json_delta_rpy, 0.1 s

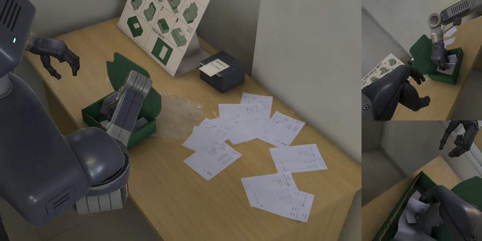R 454 195 19, 7 -2 -100, 4 100 -2, 20, tips 15 30 124, 23 64 125, 6 65 125, -10 41 63, -21 39 59. L 420 387 136, 22 -22 -95, -67 67 -31, 40, tips 15 -19 124, 24 -74 126, 6 -74 125, -10 -40 66, -21 -39 60. Base. Camera -251 -726 1060, 55 50 -67, 68 -73 0

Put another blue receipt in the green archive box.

{"right": {"grip": 0.28, "thumb": {"thumb_x": -0.1, "thumb_y": -1.2, "thumb_z": 0.0}, "index": {"index_x": -0.2, "index_y": 1.6, "index_z": 0.0}, "middle": {"middle_x": 0.0, "middle_y": 1.3, "middle_z": 0.1}, "ring": {"ring_x": 0.0, "ring_y": -0.1, "ring_z": 1.0}}}
